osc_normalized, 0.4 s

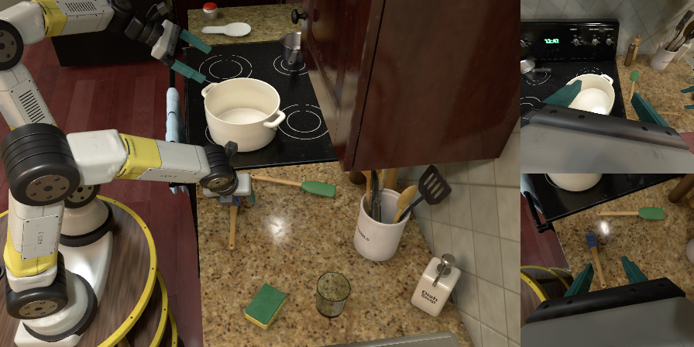R 522 97 143, 18 42 -89, 98 -12 14, 62. L 435 451 332, 80 0 -60, -12 -98 -16, 110. Camera 542 -727 1091, 3 69 -72, 100 -5 0

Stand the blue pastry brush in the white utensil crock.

[-0.042, 0.494, -0.199, -0.406, 0.130, 0.011, -0.13, 0.001, 0.002, -0.001, 0.000, 0.000, 0.000, -1.00]
